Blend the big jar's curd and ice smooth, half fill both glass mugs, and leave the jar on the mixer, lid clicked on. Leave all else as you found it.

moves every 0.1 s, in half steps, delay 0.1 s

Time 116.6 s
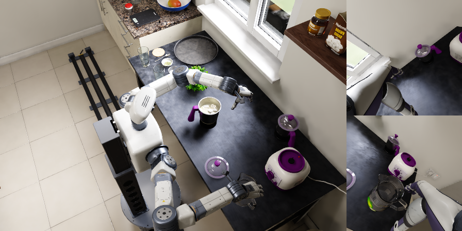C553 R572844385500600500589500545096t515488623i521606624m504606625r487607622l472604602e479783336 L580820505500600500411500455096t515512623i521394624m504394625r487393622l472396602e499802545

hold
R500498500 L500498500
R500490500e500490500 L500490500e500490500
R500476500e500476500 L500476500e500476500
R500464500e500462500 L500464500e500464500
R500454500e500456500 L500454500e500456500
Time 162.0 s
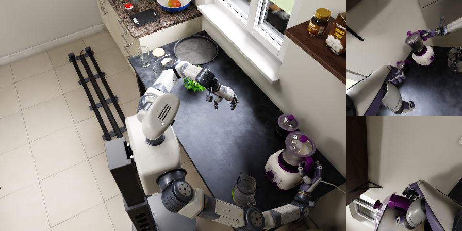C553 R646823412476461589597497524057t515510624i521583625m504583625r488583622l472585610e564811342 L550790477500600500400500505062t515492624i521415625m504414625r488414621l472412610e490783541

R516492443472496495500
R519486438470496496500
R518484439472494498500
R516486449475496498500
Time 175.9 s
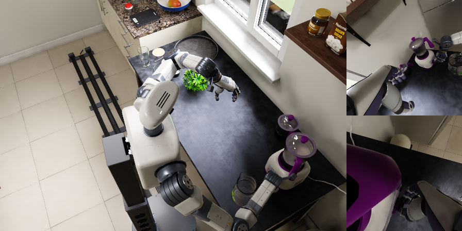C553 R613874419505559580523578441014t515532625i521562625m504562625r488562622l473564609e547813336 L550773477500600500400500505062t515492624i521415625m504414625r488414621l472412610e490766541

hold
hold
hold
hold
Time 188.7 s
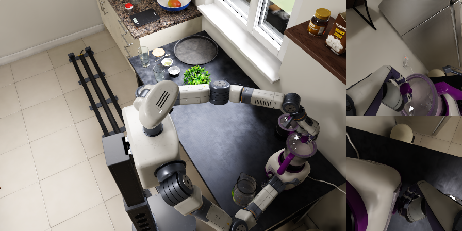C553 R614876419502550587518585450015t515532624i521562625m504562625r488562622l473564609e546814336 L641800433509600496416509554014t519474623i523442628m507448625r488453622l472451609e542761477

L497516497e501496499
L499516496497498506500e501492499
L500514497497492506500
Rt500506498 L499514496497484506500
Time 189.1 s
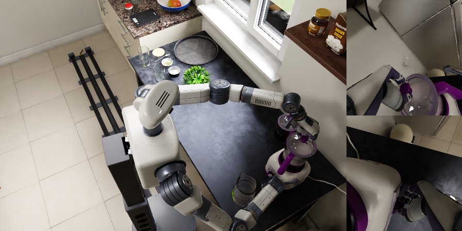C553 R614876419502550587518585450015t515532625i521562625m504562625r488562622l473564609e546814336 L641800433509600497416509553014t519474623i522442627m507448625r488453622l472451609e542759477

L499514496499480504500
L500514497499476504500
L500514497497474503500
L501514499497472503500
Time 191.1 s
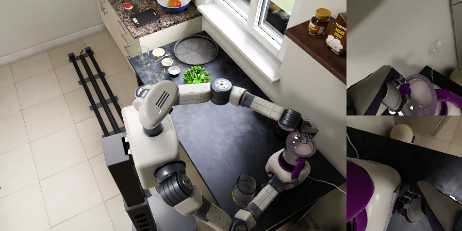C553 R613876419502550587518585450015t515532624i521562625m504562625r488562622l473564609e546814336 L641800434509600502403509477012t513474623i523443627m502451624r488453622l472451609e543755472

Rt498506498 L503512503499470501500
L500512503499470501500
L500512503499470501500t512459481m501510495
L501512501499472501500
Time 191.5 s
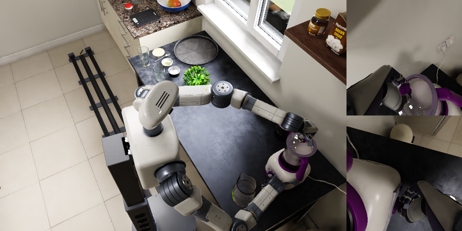C553 R613876419502550586518585450015t515532624i521562625m504562625r488562622l473564609e546814336 L641800434508600504409509460013t515474623i523443627m504450625r488453622l472451609e543753466

Rt499505499 L501512501499474501500
L501512501499478501500t513459481i496533483m503508496
hold
Rt499506499 L501512501t505460482i496532484m503510494
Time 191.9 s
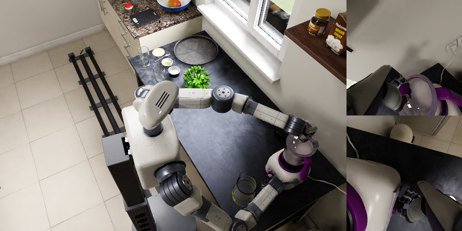C553 R613876419502550586518585450015t515532624i521562625m504562625r488562622l473564609e546814336 L641800434508600505416509446012t516474623i523443627m503451624r488453622l472451609e543753459

L501512501499496501500
hold
hold
hold
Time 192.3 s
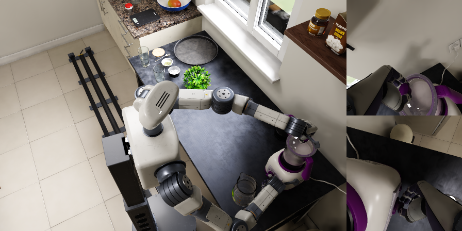C553 R613876419502550587518585450015t514532625i521562625m504562625r488562622l473564609e546814336 L641800434507600505417509445012t516474623i522442627m502451624r488453622l472451609e543753458

hold
hold
hold
Lt503460483i496532485
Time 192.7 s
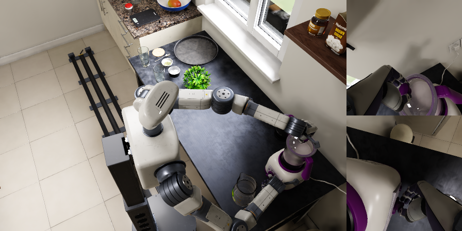C553 R613876419502550586518585450015t515532625i521562625m504562625r488562622l473564609e546814336 L641800434508600505417509445012t516474623i522443627m502451624r488453622l472451609e543753458

Rt500506498
L503512503
hold
hold
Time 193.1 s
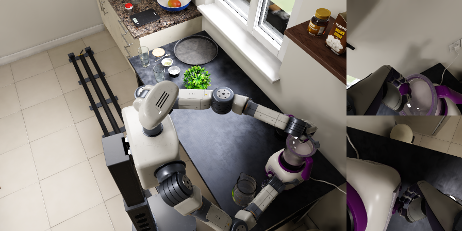C553 R613876419502550586518585450015t515532624i521562625m504562625r488562622l473564609e546814336 L641800434507600505417509444012t516474623i523442627m502451624r488453622l472451609e543753458

hold
hold
hold
Rt500505499
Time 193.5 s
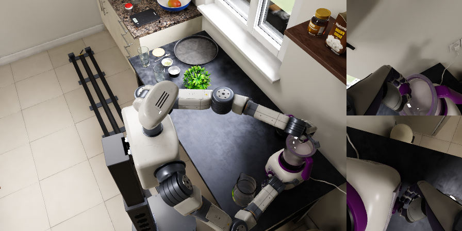C553 R613876419502550586518585450015t515532624i521562625m504562625r488562622l473564609e546814336 L641800434507600505417509444012t516474623i523442627m502451624r488453622l472451609e543753458

hold
hold
Rt499505499
hold
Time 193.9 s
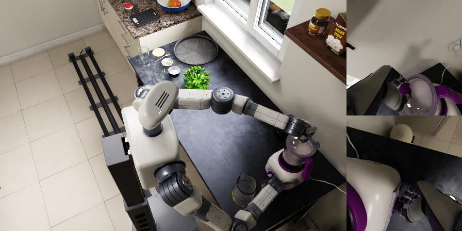C553 R613876419502550586518585450015t515532624i521562625m504562625r488562622l473564609e546814336 L641800434507600505417509444012t516474623i523442627m502451624r488453622l472451609e543753458

hold
hold
hold
Lt502460483
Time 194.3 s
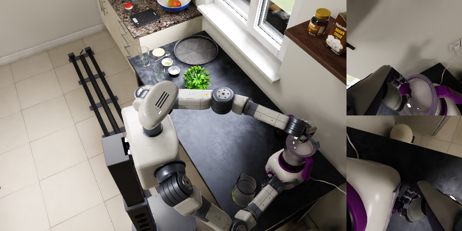C553 R613876419502550586518585450015t515532624i521562625m504562625r488562622l473564609e546814336 L641800434507600505417509444012t516474623i523443627m502452624r488453622l472451609e543753458

hold
hold
hold
hold
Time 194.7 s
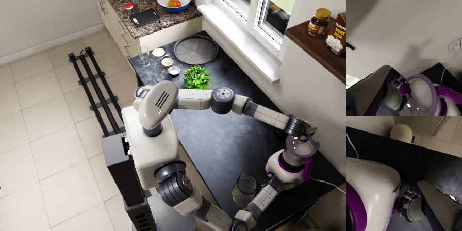C553 R613876419502550586518585450015t515532625i521562625m504562625r488562622l473564609e546814336 L641800434507600504417509444012t516474623i523443627m502452624r488453622l472451609e543753458

hold
hold
hold
hold
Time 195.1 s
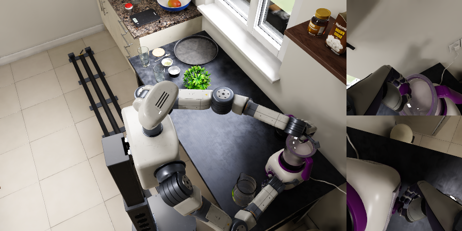C553 R613876418502550586518585450015t515532625i521562625m504562625r488562622l473564609e546814336 L641800434507600504417509444012t516474623i523443627m502452624r488453622l472451609e543753458

hold
hold
Rt498505499
hold
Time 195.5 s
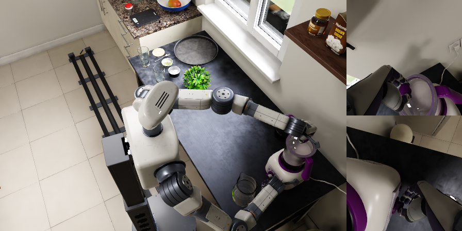C553 R613876418502550586518585450015t515532625i521562625m504562625r488562622l473564609e546814336 L641800434507600504417509444012t516474623i523443627m502452624r488453622l472451609e543753458

hold
hold
hold
Rt499505498 Lt501460483
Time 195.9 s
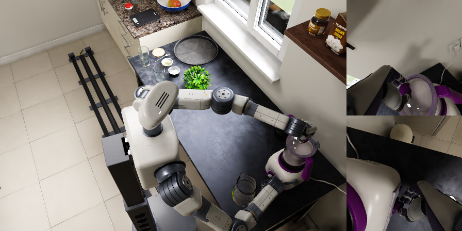C553 R613876418502550586518585450015t515532625i521562625m504562625r488562622l473564609e546814336 L641800434507600504417509444012t516474623i523443627m502452624r488453622l472451609e543753458

hold
L504512507
hold
hold
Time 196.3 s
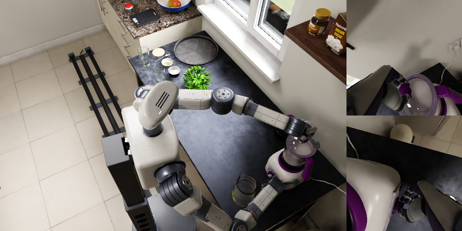C553 R613876419502550586518585450015t515532624i521562625m504562625r488562622l473564609e546814336 L641800434507600504417509444012t516474623i523442627m502452624r488453622l472451609e543753458

hold
Rt500506499
hold
hold
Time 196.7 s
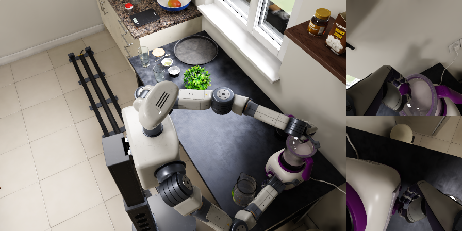C553 R613876418502550586518585450015t515531624i521562625m504562625r488562622l473564609e546814336 L641800434507600504417509444012t516474623i523442627m502452624r488453622l472451609e543753458

hold
hold
hold
hold
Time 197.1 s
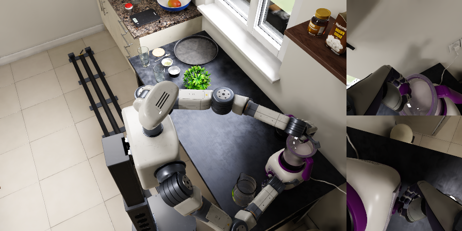C553 R613876418502550587518585450015t515532625i521562625m504562625r488562622l473564609e546814336 L641800434507600504417509444012t516474623i523442627m502452624r488453622l472451609e543753458

hold
hold
hold
hold
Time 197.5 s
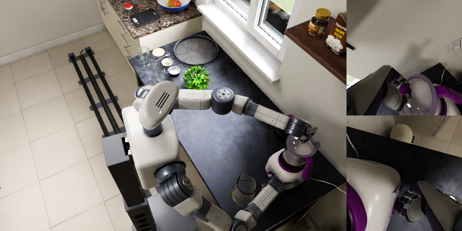C553 R613876419502550587518585450015t515532625i521562625m504562625r488562622l473564609e546814336 L641800434507600504417509444012t516474623i523442627m502451624r488453622l472451609e543753458

hold
hold
Lt500461483m503509495
hold
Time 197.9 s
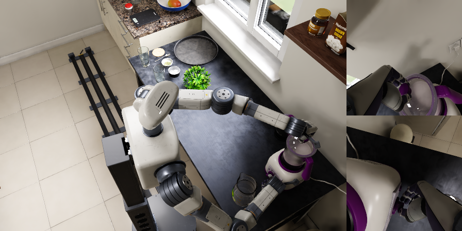C553 R613876419502550587518585450015t515532625i521562625m504562625r488562622l473564609e546814336 L641800434507600505417509444012t516474623i523442627m503451624r488453622l472451609e543753458

hold
hold
Rt500505499
hold
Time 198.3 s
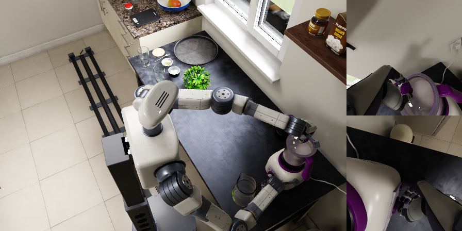C553 R613876419502550586518585450014t515532624i521562625m504562625r488562622l473564609e546814336 L640800435506600506417508444013t520475623i524442628m507451625r488453622l472451609e543753457

hold
hold
hold
hold
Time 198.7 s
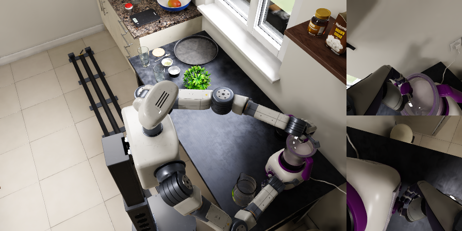C553 R613876419502550586518585450015t515532625i521562625m504562625r488562622l473564609e546814336 L640800435506600506417508444013t520475623i524442628m507451625r488453622l472451609e543753457

Rt500505498 Lt495460483i494532485m498510494
hold
hold
Rt500505499
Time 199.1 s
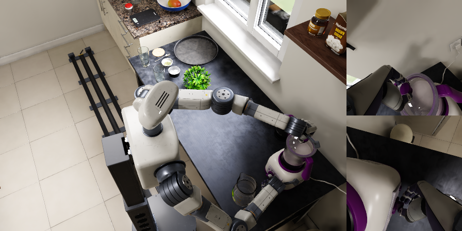C553 R613876419502550586518585450015t515532624i521562625m504562625r488562622l473564609e546814336 L640800434506600506417508444013t518474623i523442628m505451625r488453622l472451609e543753457

hold
hold
hold
hold
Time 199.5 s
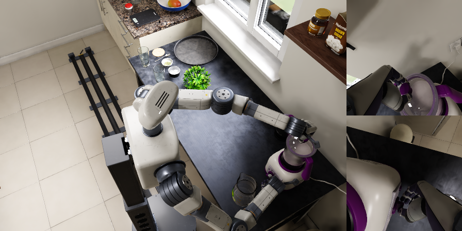C553 R613876419502550586518585450015t515532624i521562625m504562625r488562622l473564609e546814336 L640800434507600505417509444013t518474623i523442628m505451625r488453622l472451609e543753457

hold
hold
hold
hold
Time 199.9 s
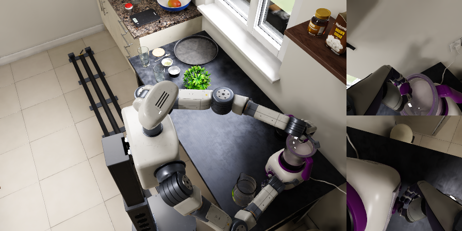C553 R613876419502550586518585450015t515532624i521562625m504562625r488562622l473564609e546814336 L640800434507600505417509444013t518474623i523442628m505451625r488453622l472451609e543753458

hold
hold
hold
Lt496461483i495532485
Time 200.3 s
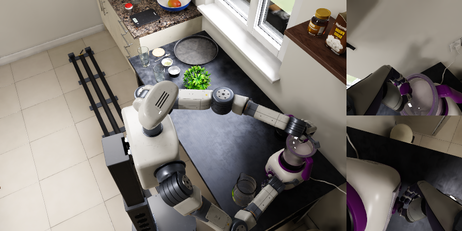C553 R613876419502550586518585450015t515532624i521562625m504562625r488562622l473564609e546814336 L640800434507600505417509444013t518474623i523442628m505451625r488453622l472451609e543753458

hold
hold
hold
hold
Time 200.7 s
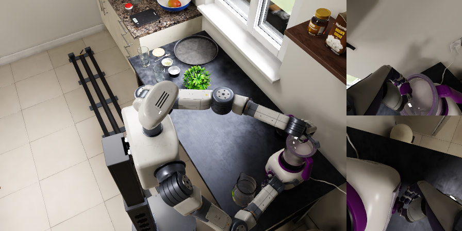C553 R613876419502550586518585450015t515532624i521562625m504562625r488562622l473564609e546814336 L640800434507600505417509444013t518474623i523442628m505451625r488453622l472451609e543753458

hold
hold
hold
hold
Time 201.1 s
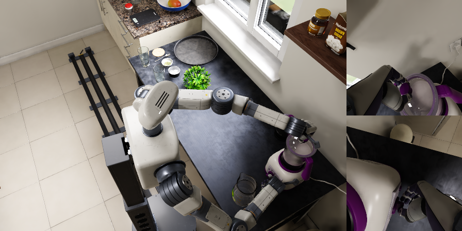C553 R613876419502550586518585450015t515532624i521562625m504562625r488562622l473564609e546814336 L640800434507600505418509444013t518474623i523442628m505451625r488453622l472451609e543753457

hold
hold
hold
hold
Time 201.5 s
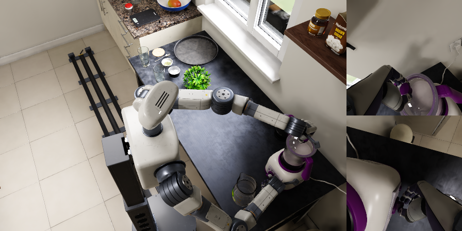C553 R613876419502550586518585450015t515532624i521562625m504562625r488562622l473564609e546814336 L640800434507600505418509444013t518474623i523442628m505451625r488453622l472451609e543753457

hold
Lt495461483i495531486
hold
hold
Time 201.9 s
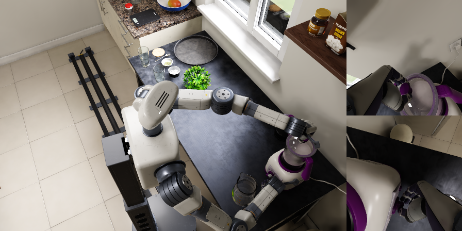C553 R613876419502550586518585450015t515532624i521562625m504562625r488562622l473564609e546814336 L640800434507600505418509444013t518474623i523442628m505451625r488453622l472451609e543753457

hold
hold
hold
hold
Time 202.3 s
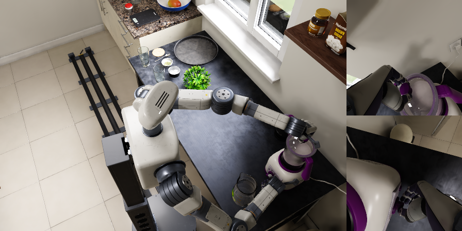C553 R613876419502550586518585450015t515532624i521562625m504562625r488562622l473564609e546814336 L640800434507600505418509444013t518474623i523442628m505451625r488453622l472451609e543753457

hold
hold
hold
hold
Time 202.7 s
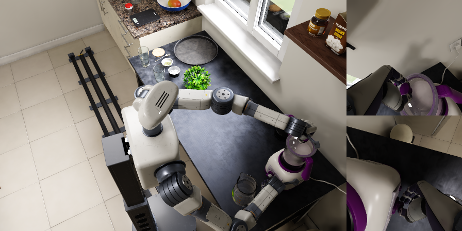C553 R613876419502550586518585450015t515532624i521562625m504562625r488562622l473564609e546814336 L640800434507600505418509444013t518474623i523442628m505451625r488453622l472451609e543753457

hold
hold
hold
hold
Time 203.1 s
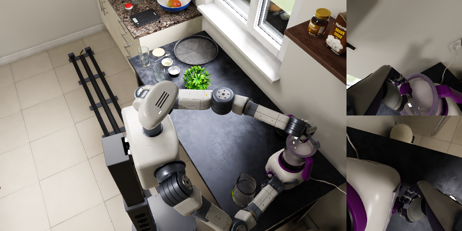C553 R613876419502550586518585450015t515532624i521562625m504562625r488562622l473564609e546814336 L640800434507600505418509444013t518474623i523442628m505451625r488453622l472451609e543753457

hold
hold
hold
Lt494461483
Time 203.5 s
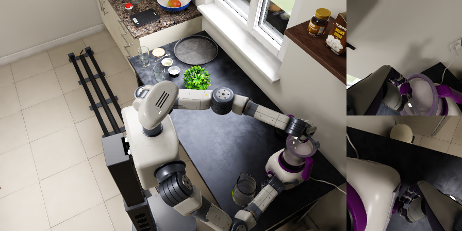C553 R613876419502550586518585450015t515532624i521562625m504562625r488562622l473564609e546814336 L640800434507600505418509444013t518474623i523442628m505451625r488453622l472451609e543753457

hold
hold
hold
hold
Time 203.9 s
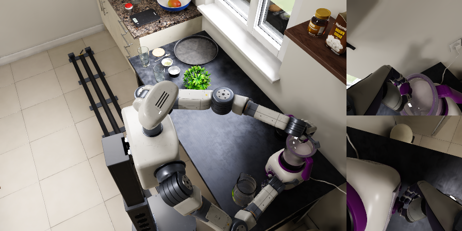C553 R613876419502550586518585450015t515532624i521562625m504562625r488562622l473564609e546814336 L640800434507600506418509444013t517474623i523442628m505451625r488453622l472451609e543753457

hold
R501504499497500500500
R501504499493500499500
R501502499487500496500
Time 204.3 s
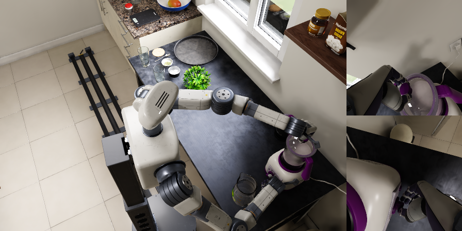C553 R613876419502550586518585450015t515532624i521562625m504562625r488562622l473564609e546814336 L640800434507600506418509444013t517474623i523442628m505451625r488453622l472451609e543753457

R501498501479500493500
R500494503472500489500
R500494506469502486500
R500494506469502483500
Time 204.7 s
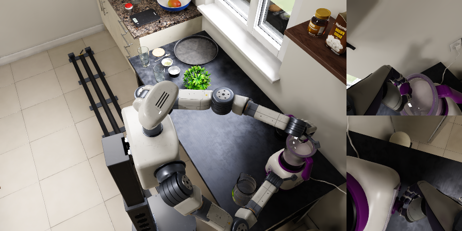C553 R613875418504560580522577440014t516533624i521562625m504562625r488562622l473564609e548813337 L640800434507600506418509444013t517474623i523442628m505451625r488453622l472451609e543753457

R500492508469500483500t499504499
R499492510469500483500t499503499
R499494510467500485500
R499494510467500485500t500498500
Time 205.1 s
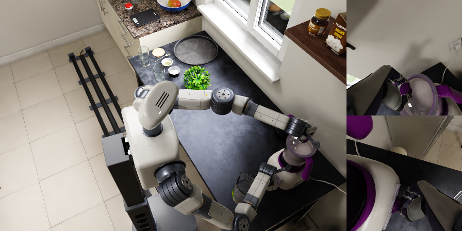C553 R612874419512575566529560426011t515536624i521562625m504562625r488562622l473564609e550812341 L640800434507600506418509444013t517474623i523442628m505451625r488453622l472451609e543753457

R499494513470500485500t500497501
R497496514470500485500t500496501i500498500e513492538
R497496514470500485500i500496500
R497496514469500483500i500494499
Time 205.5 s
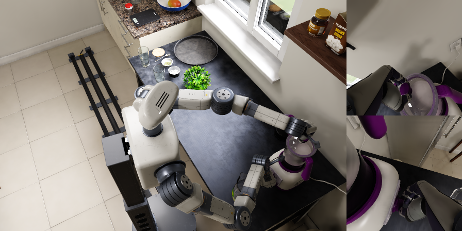C553 R612873420522586547535538414016t515533624i521566626m504562625r488562622l473564609e552811350 L640800434507600506418509444013t517474623i523442628m505451625r488453622l472451609e543753457

R496498516469500483500i500493499
R495500517467500485500
R495502517469500486500i500494498
R496504516469500486500
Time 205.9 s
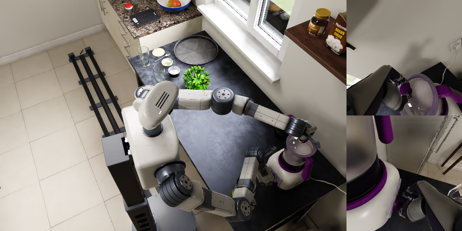C553 R611872422531591528538515409015t515532624i521563626m504562625r488562622l473564609e553811360 L640800434507600506418509444013t517474623i523442628m505451625r488453622l472451609e543753457

R496504518470500485500
R495504520470500485500i500492498
R495506520469498483500
R495508517467498485500i499491498
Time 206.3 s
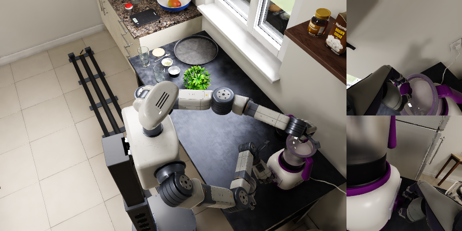C553 R611872423540591511538495408016t515532624i521564626m504562625r488562622l473564609e552810368 L640800434506600506418509444013t517474623i523442628m505451625r488453622l472451609e543753457

R496512516469500486500i499493498
R495514517469500486500
R495514517469500486500
R495516514472498486500i500492497
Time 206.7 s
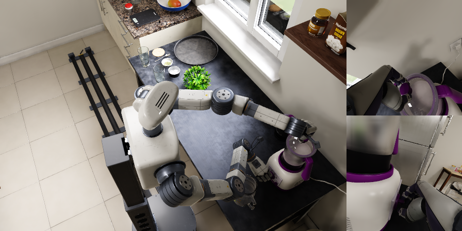C553 R610873425551586490536469412015t515532624i521561625m504562625r488562622l473564609e547810384 L640800434507600506418509444013t517474623i523442628m505451625r488453622l472451609e543753457

R497514511477500489500
R497514509483500492500
hold
R499510507496498501500i499492498
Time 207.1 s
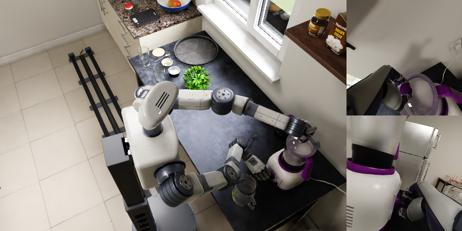C553 R610874425557579478532454417015t515532624i522563625m504562625r488562622l473564609e543809392 L640800434507600506418509444013t517474623i523442628m505451625r488453622l472451609e543753457

R500508506
hold
Ri499490497
Ri499489497
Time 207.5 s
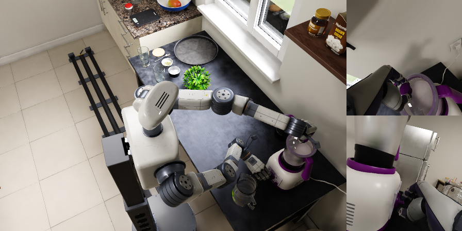C553 R610874426558578477532452418015t515532624i521563626m504562625r488562622l473564609e542809394 L640800434507600506418509444013t517474623i523442628m505451625r488453622l472451609e543753457

hold
R503502503500500500500
Ri500488496
R503504503
hold
Rt500497500i499494498m500503500r500502500l500503500
Rt500491500i499503499m500511500r500509500l500509500 Lt496461483i495530486m500511493
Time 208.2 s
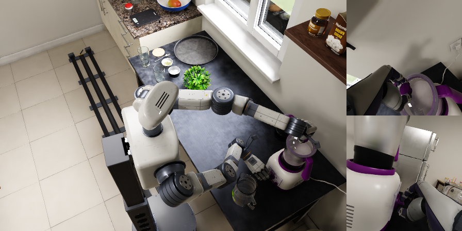C553 R610873425558578476532451419014t515532624i521560625m504561625r488563622l473564609e542809394 L640800434507600506418509444013t517474623i523442628m505451625r488453622l472451609e543753457

Ri499505499m500513500l500509500
Ri500506499m500511500
Ri500506499m500502500
Ri501505501m500498500
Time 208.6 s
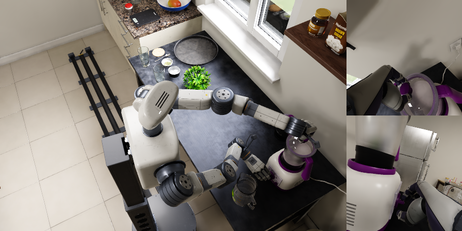C553 R610874426558578477532452418032t515524624i520566624m504575625r488571622l473573610e542809394 L640800434507600506418509444013t517474623i524442628m506451625r488453622l472451609e543753457

Rt500497500i501507501m500499500r500503500l500503500
R500502500501500504500t500493500i500509501m500505500r500507500l500507500 Lm500512493
R494496500504500504500i500507501
R487484502506498506500 Lm500511494
